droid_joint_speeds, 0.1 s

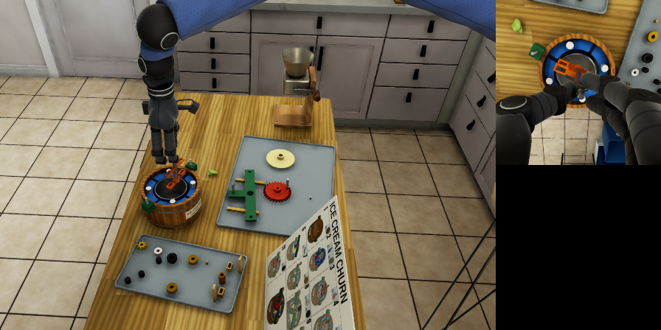R joints 105 21 -119 72 -71 22 43, 941 -168 215, -1 1 -100, -13 99 1, 6, tips 0 -12 176, 15 12 178, -15 21 178. Torso joints 870. Base. Camera 581 627 947, 14 -73 -67, -98 -20 1

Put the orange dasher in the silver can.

[-0.07, -0.07, -0.02, -0.15, 0.02, 0.01, -0.06, 1.00, 0.000, 0.000, 0.000, 0.000, 0.000, 0.000, 0.000, 0.000, 0.000, 0.000, 0.000, 0.000, 0.00]
